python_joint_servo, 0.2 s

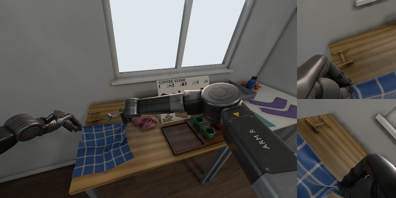R joints 103 10 -112 81 60 -48 69, 602 50 885, 10 1 -99, 93 35 10, 0, tips 15 42 124, 19 54 127, 4 51 126, -12 43 120, -27 49 109. L joints 72 65 -70 102 64 -45 58, 568 280 904, 13 -41 -90, -99 -14 -8, 0, tips 13 -44 124, 22 -50 125, 3 -49 125, -12 -47 122, -28 -49 109. Torso joints 245. Base. Camera 126 -11 1353, 82 -13 -55, -14 -99 1
right.servo_j([1.806, 0.176, -1.962, 1.407, 1.043, -0.835, 1.199])
right.gripper.move(0.000)
right.move_thumb(0.015, 0.042, 0.124)
right.move_index(0.019, 0.054, 0.127)
right.move_middle(0.004, 0.051, 0.126)
right.move_ring(-0.012, 0.043, 0.120)
right.move_little(-0.027, 0.049, 0.109)
left.servo_j([1.249, 1.143, -1.225, 1.784, 1.111, -0.791, 1.008])
left.gripper.move(0.000)
left.move_thumb(0.013, -0.044, 0.124)
left.move_index(0.022, -0.050, 0.125)
left.move_middle(0.003, -0.049, 0.125)
left.move_ring(-0.012, -0.047, 0.122)
left.move_little(-0.028, -0.049, 0.109)
torso.move(0.245)
base.move(0.000, 0.000, 0.000)

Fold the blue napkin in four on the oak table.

right.servo_j([1.790, 0.162, -1.960, 1.356, 1.060, -0.817, 1.161])
right.move_thumb(0.018, 0.069, 0.111)
right.move_index(0.020, 0.034, 0.118)
right.move_middle(0.005, 0.042, 0.121)
left.servo_j([1.250, 1.115, -1.225, 1.738, 1.122, -0.784, 0.981])
left.move_thumb(0.019, -0.072, 0.110)
left.move_index(0.019, -0.032, 0.117)
left.move_middle(0.005, -0.041, 0.121)
left.move_ring(-0.012, -0.048, 0.122)
